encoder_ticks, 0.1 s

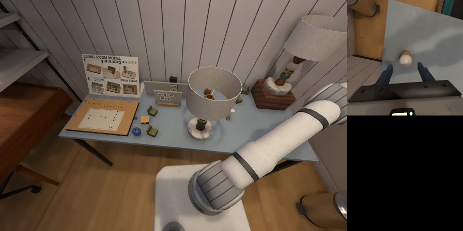R joints 64 59 58 0 62 -73, 375 -636 109, 1 0 -100, -16 99 0, 68. Torso joints 509. Base. Camera -3 146 752, 60 -3 -80, -6 -100 0
2773,2724,2711,2051,2754,1220,68,509,0,0,2048

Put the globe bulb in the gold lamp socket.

2772,2744,2720,2051,2725,1215,68,509,0,0,2048
